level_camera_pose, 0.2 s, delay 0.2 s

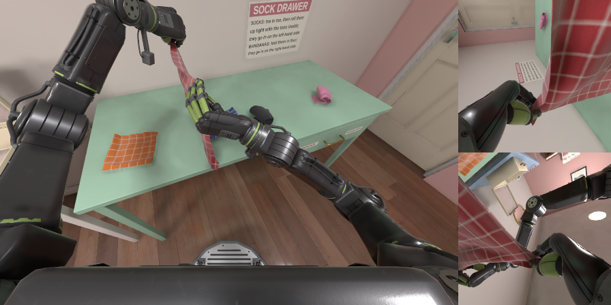R -68 184 315, -44 -47 77, -87 -1 -50, 0, tips 16 49 123, 22 56 127, 4 51 126, -13 47 122, -27 49 110. L -194 185 631, -30 57 76, -93 0 -37, 0, tips 15 -43 125, 23 -54 127, 4 -49 124, -13 -47 122, -27 -49 110. Base. Head 0 52. Camera 720, 0 79 61, 100 0 0
R483546329456453577413499450000t500500500i500500500m500500500r500500500l500500500 L452546408470557576407500463000t500500500i500500500m500500500r500500500l500500500 B500500500 E500500

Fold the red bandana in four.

R476554326456453577413499450000t504529483i497475489m502489494r500501500l500501500 L445554405470559575407500464000t504466482i496522490m501508496r500499500
